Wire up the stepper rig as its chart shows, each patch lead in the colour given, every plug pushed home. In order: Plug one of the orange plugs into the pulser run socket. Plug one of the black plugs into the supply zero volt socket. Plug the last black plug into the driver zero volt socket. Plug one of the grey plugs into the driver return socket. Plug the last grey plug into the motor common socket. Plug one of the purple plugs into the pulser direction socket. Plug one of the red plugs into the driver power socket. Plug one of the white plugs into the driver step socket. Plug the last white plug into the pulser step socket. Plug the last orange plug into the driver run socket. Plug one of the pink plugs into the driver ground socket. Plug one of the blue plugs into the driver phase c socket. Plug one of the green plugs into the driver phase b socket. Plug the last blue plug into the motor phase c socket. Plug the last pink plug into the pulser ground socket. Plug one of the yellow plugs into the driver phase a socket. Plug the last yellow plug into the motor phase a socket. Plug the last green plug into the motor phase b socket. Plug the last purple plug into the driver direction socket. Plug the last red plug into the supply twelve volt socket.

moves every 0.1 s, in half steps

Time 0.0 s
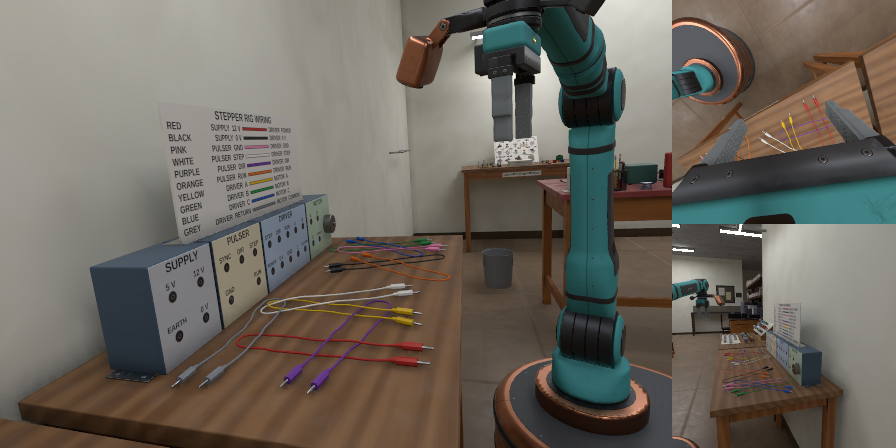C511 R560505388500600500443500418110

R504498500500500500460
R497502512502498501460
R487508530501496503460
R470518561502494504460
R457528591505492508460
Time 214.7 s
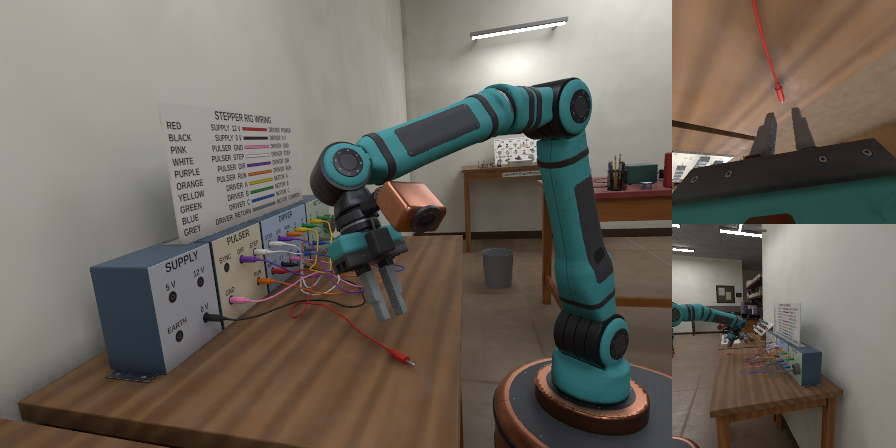C511 R517565391526588461583500555023

hold
hold
hold
R505512496490500494500
R506528490478502487500
R509552485463504476500
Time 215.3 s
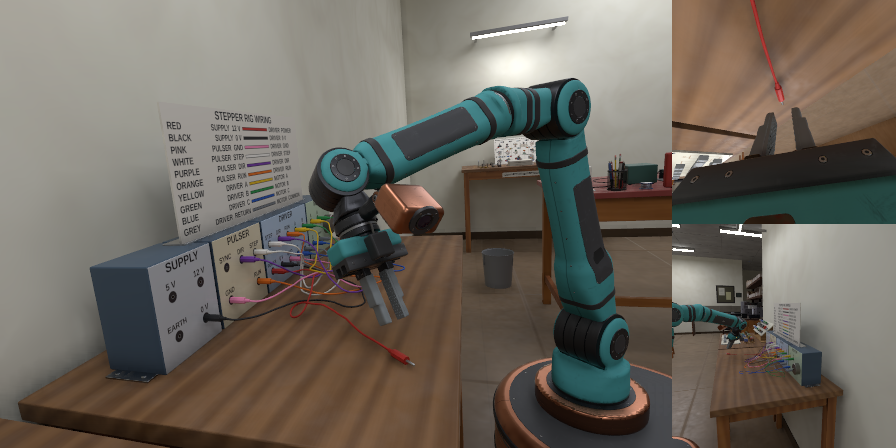C511 R517567390529585456583500555023

R510560483456506472500
R507556488462506477500
R504540493476504486500
R504520498489502496500
R503510499497500498478
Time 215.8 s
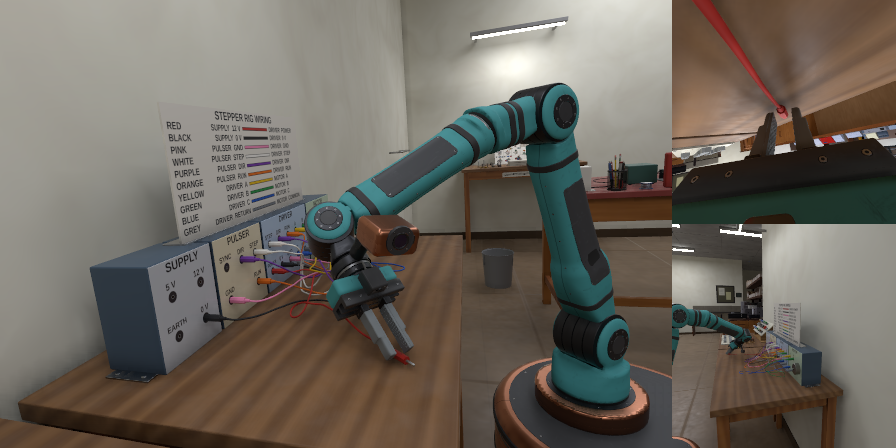C511 R518578387539567437585500552023

hold
hold
hold
hold
hold
R502480501507504504500
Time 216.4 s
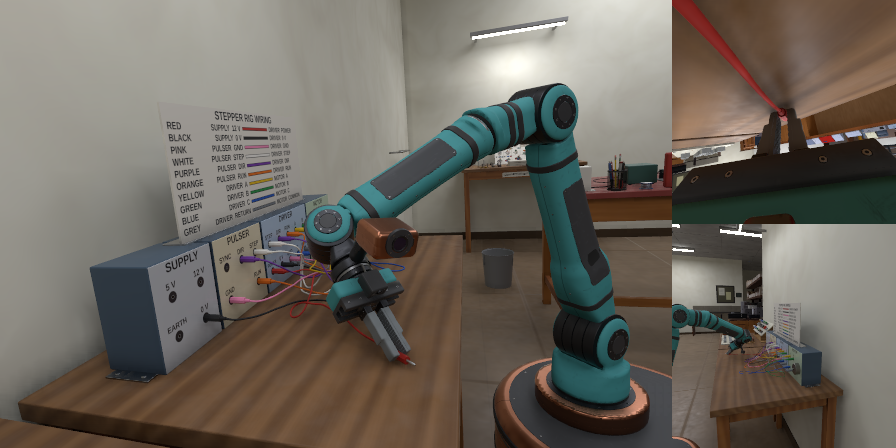C511 R518578387539567437585500552011

R500460500515508509500
R498436499524514514500
R491428499526524515500
R472434504522544511500
R449450511511562504500
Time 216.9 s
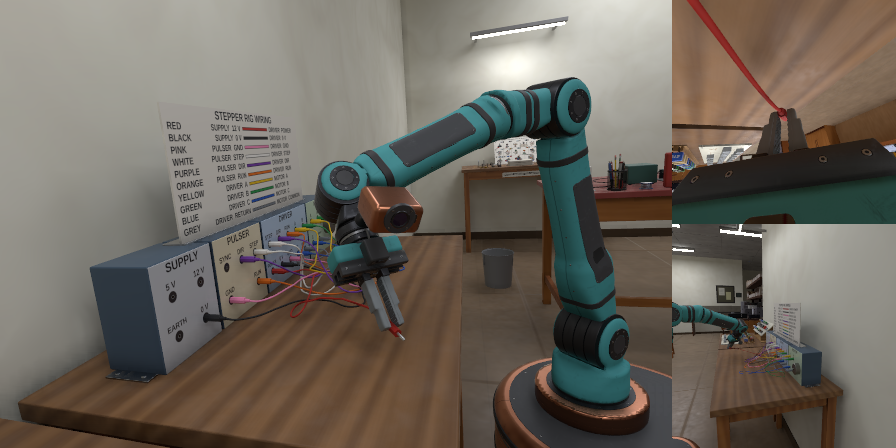C511 R515566387521580444594499534011

R426464519501582503500
R412474527493594503500
R407474531491602504500
R408474533490602506500
R410476534491600507500
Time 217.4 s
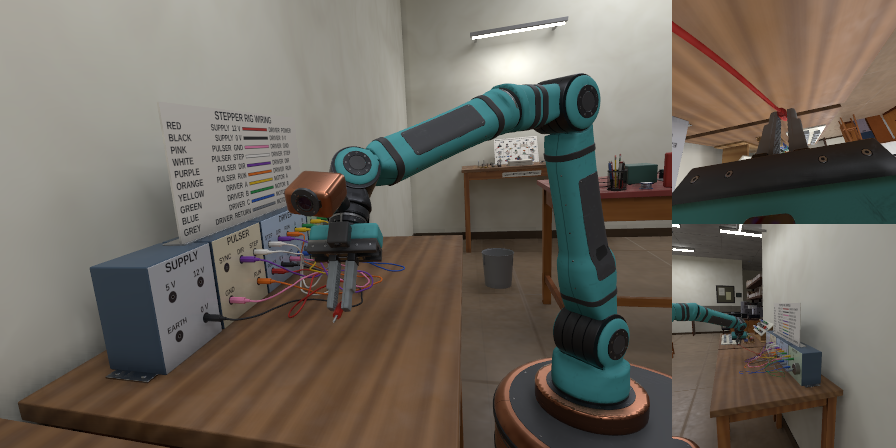C511 R495560393478577440593499464011

R414478535493594508500
R422480533495586509500
R430484531496578507500
R439486529498572508500
R441486528498568508500
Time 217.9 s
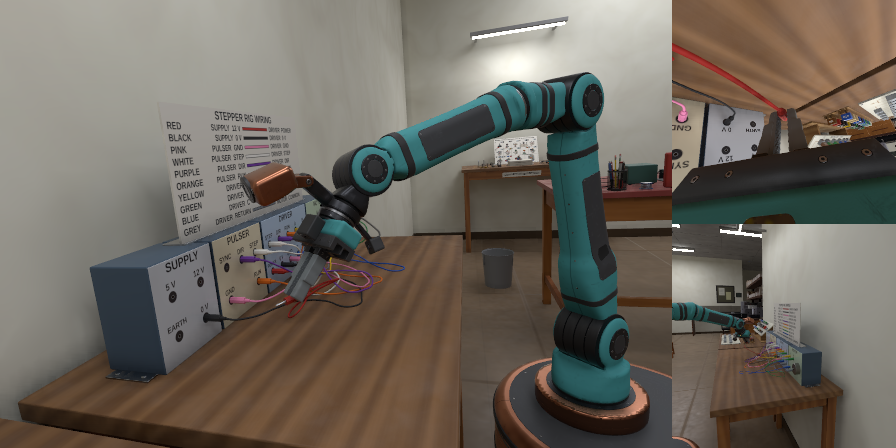C511 R478557400443574463554499416011

R444484527498566508500
R444484527499564506500
R444484532500566507500
R443484533502572508500
R440484534502576508500
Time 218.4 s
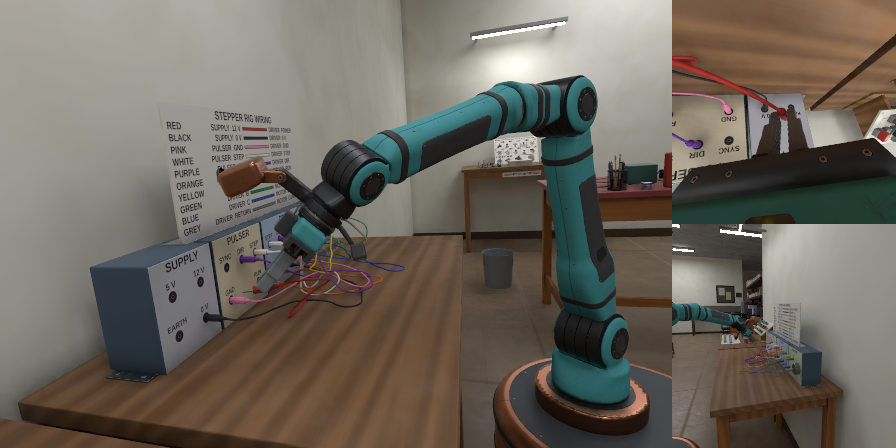C511 R465554406429570496506499400011

R431486538502572508500
R420492541503562507500
R425498537504542505500
R437502528
R462502517
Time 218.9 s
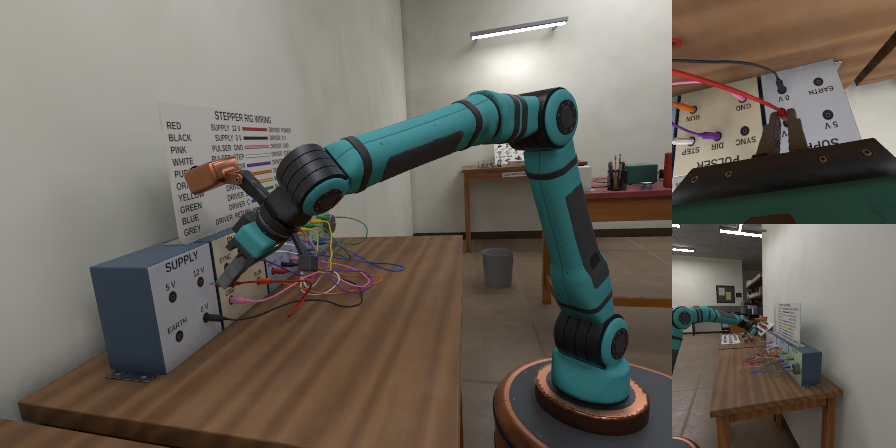C511 R449553413430568522471500404011

R482500510
R495498504
hold
hold
R497494501499502502500
R495492501
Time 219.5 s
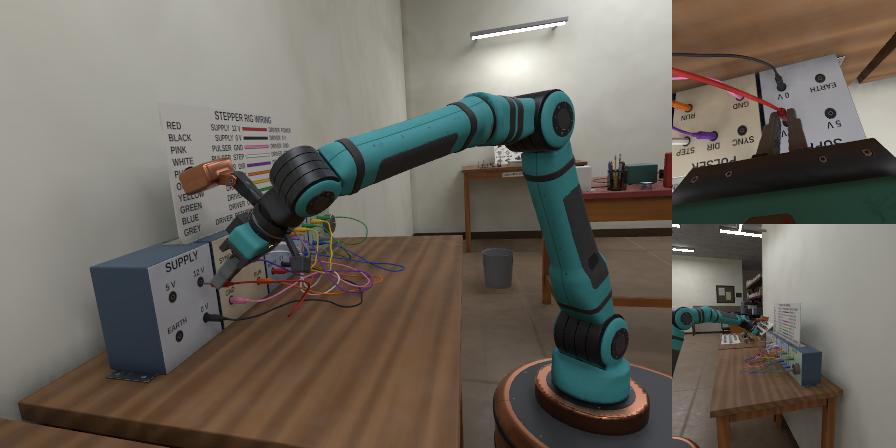C511 R447553414429567522470500405011

R491492504
R488494504
R487494506
R487496506
R491498504
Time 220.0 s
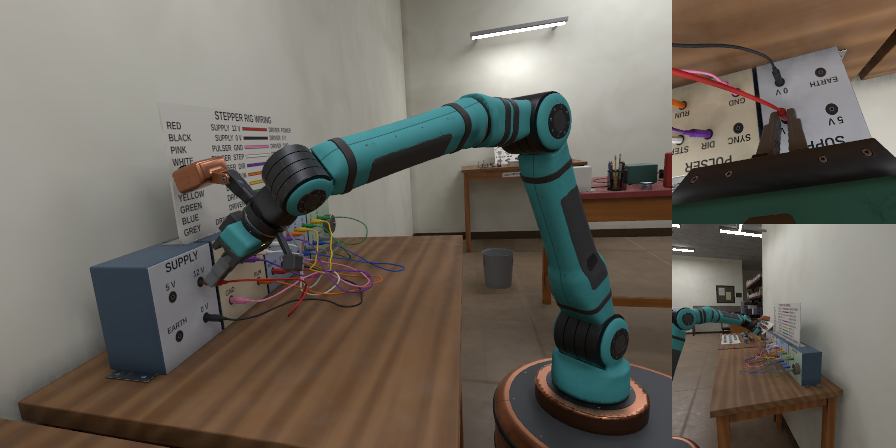C511 R444552415429567522470500405011

hold
hold
hold
R493496503
R487496506
R480496507
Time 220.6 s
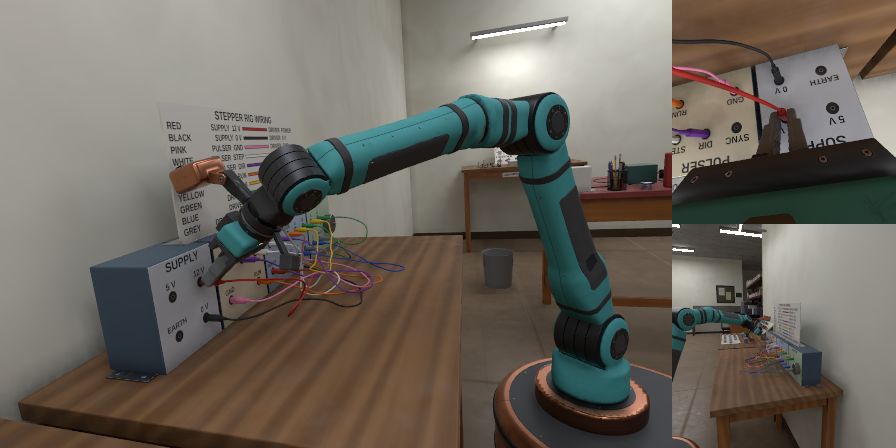C511 R443552415430568522470500405011

R479496508501500503500
hold
hold
R493496503
R499498502
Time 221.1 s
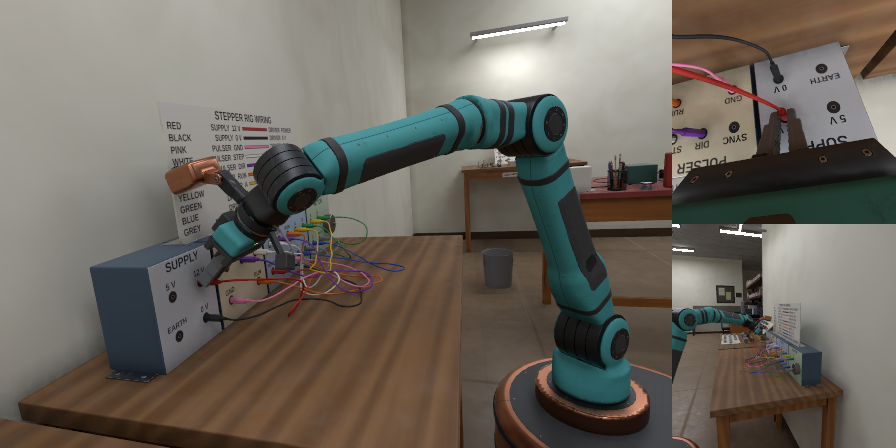C511 R442552415430568522470500405011

hold
R501498503
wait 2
R501496503
R502498501502502501515
R503498502502502501511
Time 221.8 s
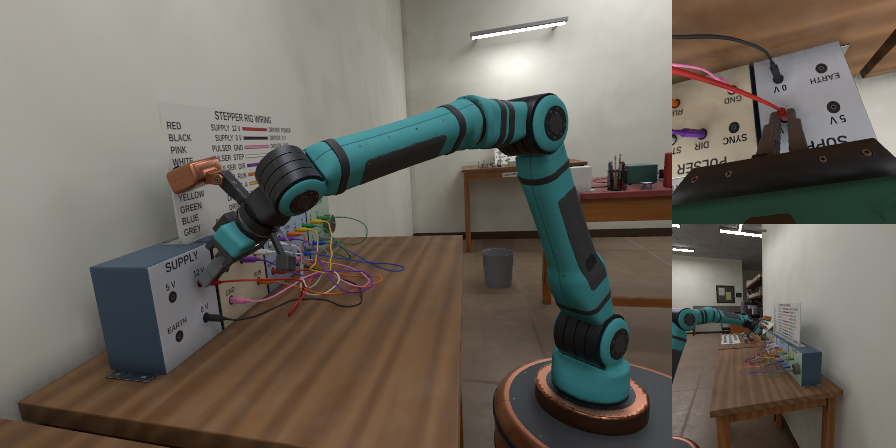C511 R442552415429567522470500405013

hold
hold
R505492499499500502528
R519486495
R540476491
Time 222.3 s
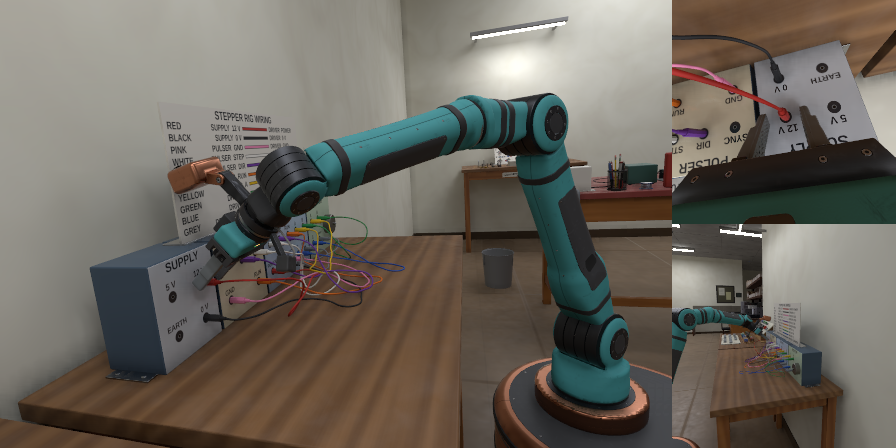C511 R442552415429567523469500405050

R564462499499500497500
R579452517499500495500
R586446556496500488500
R588448590494500483500
R589448616493500477500
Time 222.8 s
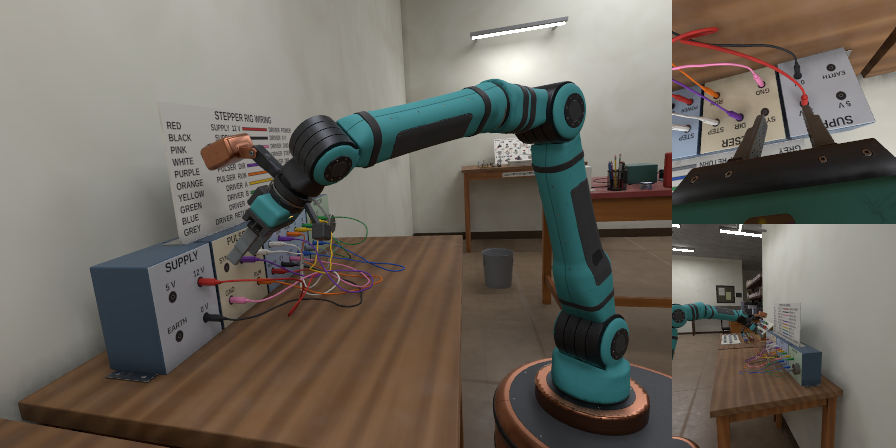C511 R458543423433571521469500405050

R590448622493500477500
R591448624493500477500
R591446624494500478500
R592444623493500477500
R591442620493500477500
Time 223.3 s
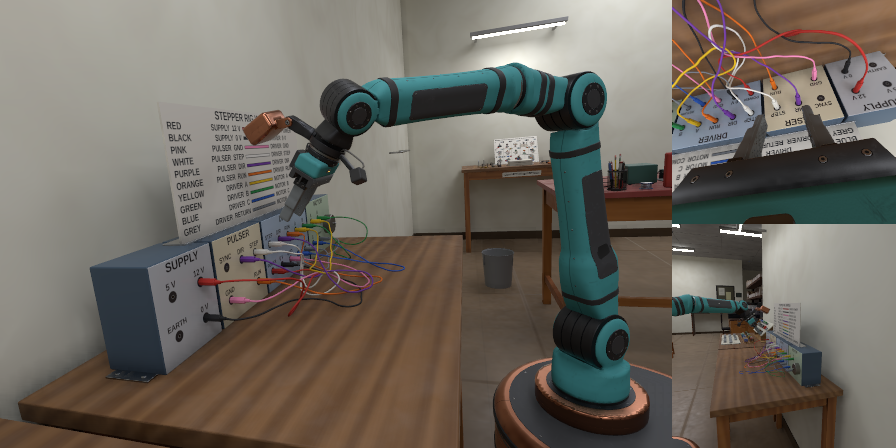C511 R478532450446583517470500405050

R585444616493500480500
R575448608495500481500
R560460587496500484500
R544470566498500487500
R526482539500500493500
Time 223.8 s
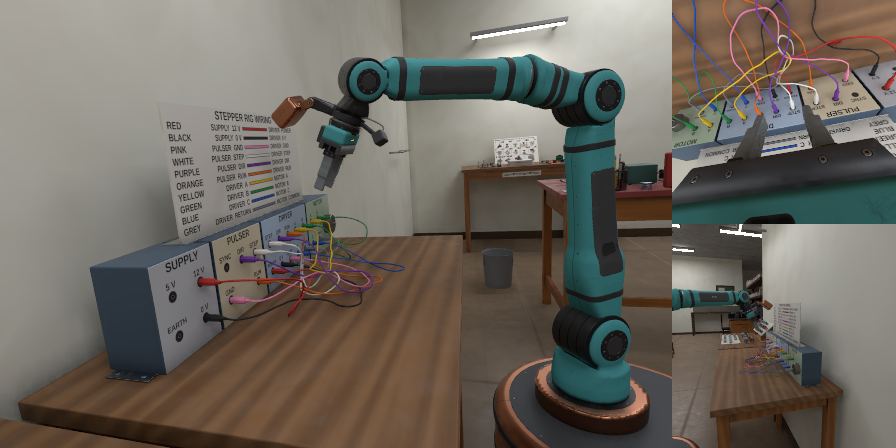C511 R493522472458590512471499404050

hold
R504496505
hold
hold
hold
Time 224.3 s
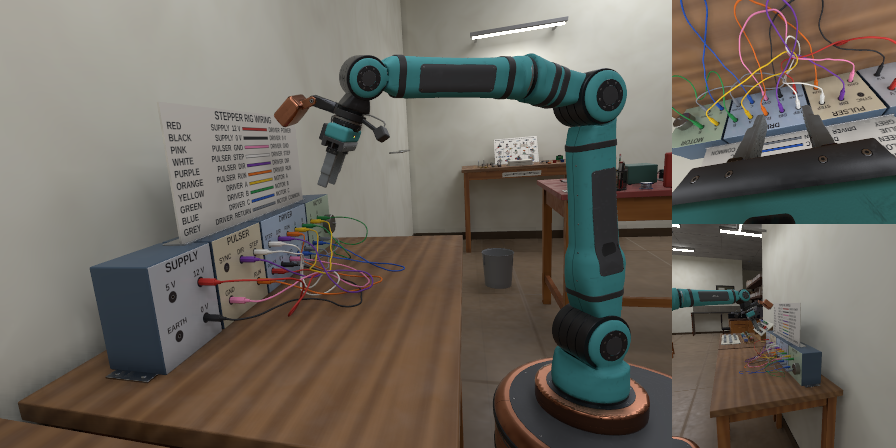C511 R494521475460591513471500404050

hold
hold
hold
hold
hold
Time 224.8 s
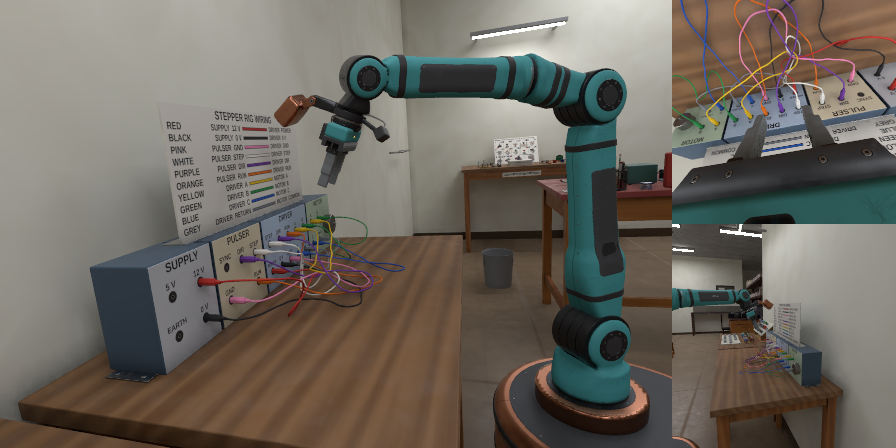C511 R494521475460591513470500404050

done
